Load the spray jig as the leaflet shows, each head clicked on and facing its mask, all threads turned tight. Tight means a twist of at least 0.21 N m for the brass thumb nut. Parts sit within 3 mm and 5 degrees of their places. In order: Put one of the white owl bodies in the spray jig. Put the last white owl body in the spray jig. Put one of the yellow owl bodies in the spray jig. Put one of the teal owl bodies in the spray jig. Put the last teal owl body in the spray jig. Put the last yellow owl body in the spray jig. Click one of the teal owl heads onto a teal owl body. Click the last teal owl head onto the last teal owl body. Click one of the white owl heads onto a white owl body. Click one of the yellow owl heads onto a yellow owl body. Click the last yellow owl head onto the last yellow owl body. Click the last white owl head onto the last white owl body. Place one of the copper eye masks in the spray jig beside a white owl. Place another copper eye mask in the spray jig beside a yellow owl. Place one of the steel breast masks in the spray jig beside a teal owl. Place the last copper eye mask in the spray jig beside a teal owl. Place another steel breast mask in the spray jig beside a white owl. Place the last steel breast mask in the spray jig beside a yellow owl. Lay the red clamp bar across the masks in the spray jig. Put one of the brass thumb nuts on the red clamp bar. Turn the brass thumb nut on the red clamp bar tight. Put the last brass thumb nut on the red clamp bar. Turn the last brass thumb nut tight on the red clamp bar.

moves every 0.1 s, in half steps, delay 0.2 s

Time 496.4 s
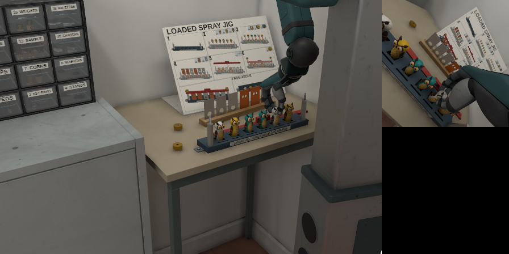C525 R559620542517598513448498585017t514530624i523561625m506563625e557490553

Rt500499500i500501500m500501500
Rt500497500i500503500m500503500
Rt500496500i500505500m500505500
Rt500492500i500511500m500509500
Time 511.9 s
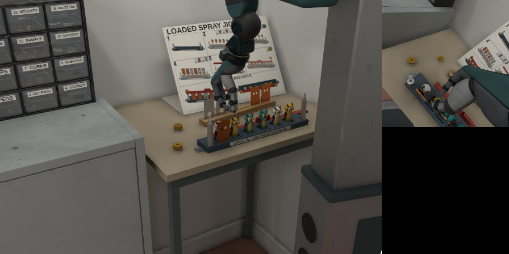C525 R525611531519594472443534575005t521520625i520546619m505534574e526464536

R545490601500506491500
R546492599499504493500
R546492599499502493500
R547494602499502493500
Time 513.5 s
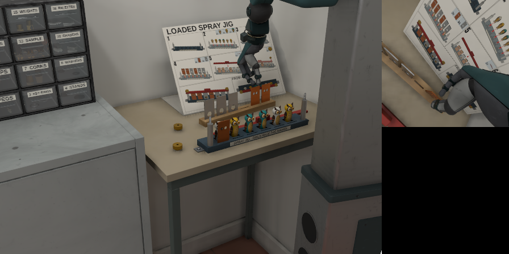C525 R549614587531590469450544575006t521520625i520546619m505535572e559472554

R502524496
R501522498
R501514498
hold
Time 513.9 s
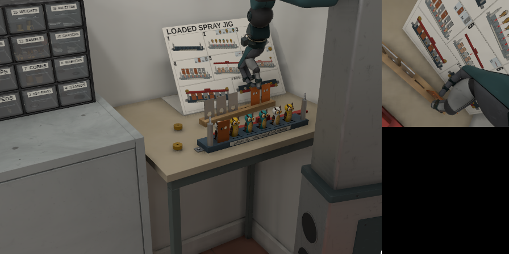C525 R550618587530590469451543576006t521520625i520546619m505535572e559475554

hold
hold
Rt499506500i500497498
Rt497502501
Rt497502501
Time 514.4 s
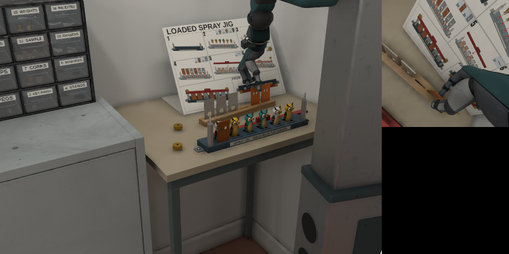C525 R550619587530590469451543576005t521521625i520546619m505535572e559476554

Rt499502501
Rt500504500
Rt500505500
Rt500505500
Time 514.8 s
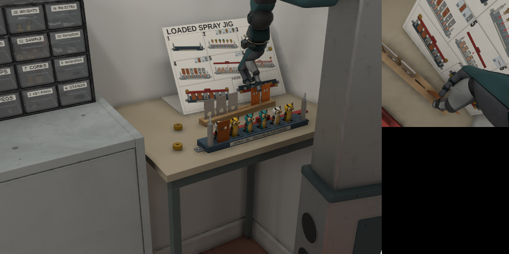C525 R550619587530590469451543576000t519524626i520544618m505535572e559476554

Rt500505500
Rt501505500
Rt501506499
Rt501507499i500499500
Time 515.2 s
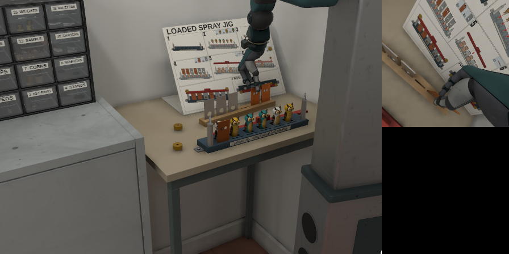C525 R550619587530590469451543576000t519530626i520544618m505535572e559476554

Rt502507499i500498500
R500498500t502507499
R497486501t502508498i500497499
R498472499t502509498i500496498
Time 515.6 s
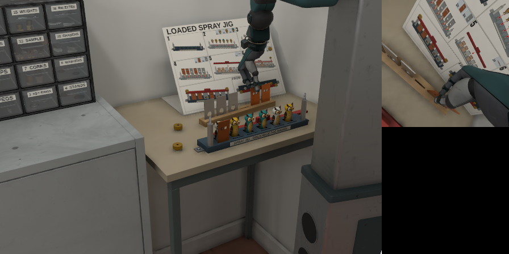C525 R550619587530590469451543576000t520532626i520545619m505535572e559476554

R496468485500502500500t502509498i500495497
R491472465501504503500
R482474437503508503500
R476470417502510505500
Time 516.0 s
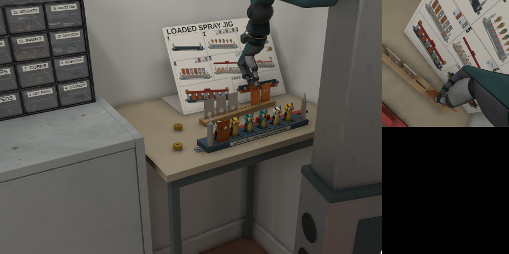C525 R549614585530590469451542576000t521533626i520545619m505535572e558471553

R475466404504510506500
R474466401503508508500
R473466398503508508500
R472468400501506507500
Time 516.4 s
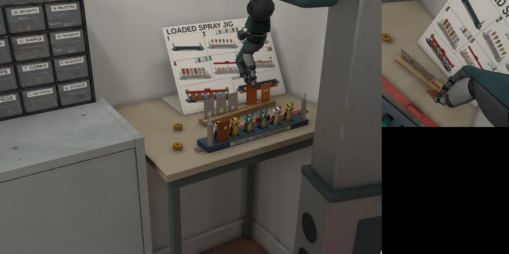C525 R543607565523593470455537581000t521534626i520545619m505535572e552459549

R472468400500504509500
R471468397500504509500
R471468397500502509500
R471472402500498509500
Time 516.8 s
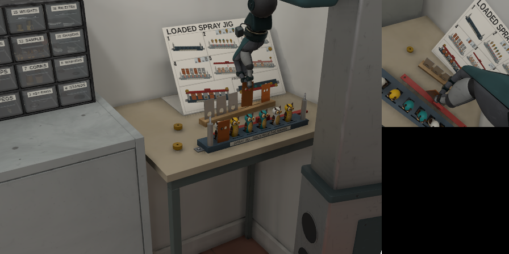C525 R539601547517594471455534583000t521534626i520545619m505535572e545454545

R475492414499498508500
R480520432499498506500
R486554457498498504500
R492576479499498502500
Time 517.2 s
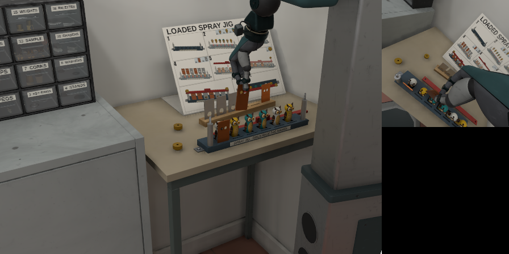C525 R533598527511595471453530583000t521534626i520545619m505535572e532454537

R495572491
R497552497
R498528499
hold
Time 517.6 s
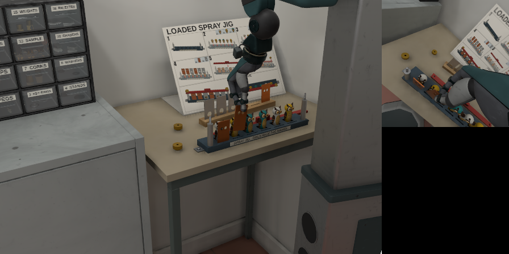C525 R532612524511595471452531582000t521534626i520545619m505535572e528469538

hold
hold
R498500499504490500500
R496502498505480498500
